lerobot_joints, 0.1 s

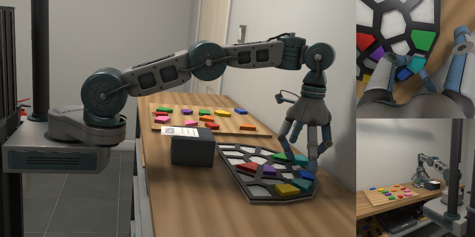R joints 53 -47 60 30 31 90 -21, 675 -220 48, 0 0 -100, 96 -26 0, 33, tips 0 -25 158, 113 0 146, 0 27 157, -118 0 144. Torso joints 523. Base. Camera 187 -1038 359, 17 95 -26, 98 -15 9
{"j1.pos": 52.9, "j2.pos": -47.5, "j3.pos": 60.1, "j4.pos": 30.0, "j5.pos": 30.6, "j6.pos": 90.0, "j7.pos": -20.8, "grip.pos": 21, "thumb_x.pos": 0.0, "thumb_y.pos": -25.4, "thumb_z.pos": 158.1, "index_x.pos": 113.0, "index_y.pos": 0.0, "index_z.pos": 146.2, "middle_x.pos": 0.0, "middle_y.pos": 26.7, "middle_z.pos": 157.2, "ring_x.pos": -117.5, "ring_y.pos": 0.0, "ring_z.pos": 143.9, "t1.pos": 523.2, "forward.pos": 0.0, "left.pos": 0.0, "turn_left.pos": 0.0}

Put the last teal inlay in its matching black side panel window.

{"j1.pos": 53.4, "j2.pos": -48.1, "j3.pos": 60.6, "j4.pos": 29.6, "j5.pos": 30.9, "j6.pos": 89.8, "j7.pos": -20.7, "grip.pos": 12, "thumb_x.pos": 0.0, "thumb_y.pos": -22.8, "thumb_z.pos": 157.3, "index_x.pos": 112.9, "index_y.pos": 0.0, "index_z.pos": 146.3, "middle_x.pos": 0.0, "middle_y.pos": 22.3, "middle_z.pos": 155.5, "ring_x.pos": -117.3, "ring_y.pos": 0.0, "ring_z.pos": 143.1, "t1.pos": 523.3, "forward.pos": 0.1, "left.pos": 0.0, "turn_left.pos": 0.0}
